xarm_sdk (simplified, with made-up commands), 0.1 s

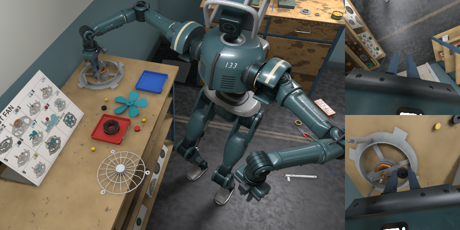R 312 -633 119, 0 0 -100, 85 52 1, 26. L 429 366 149, 0 0 -100, 20 98 0, 20. Base. Camera 911 471 1065, -49 -45 -75, -66 75 -2
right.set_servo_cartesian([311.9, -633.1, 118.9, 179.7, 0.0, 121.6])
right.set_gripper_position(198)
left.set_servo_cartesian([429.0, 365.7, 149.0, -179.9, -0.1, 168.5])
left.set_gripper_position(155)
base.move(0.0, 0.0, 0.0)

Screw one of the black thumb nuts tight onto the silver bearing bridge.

right.set_servo_cartesian([280.0, -664.5, 129.8, 179.9, 0.0, 121.5])
right.set_gripper_position(2)
base.move(-0.2, -0.2, 0.0)
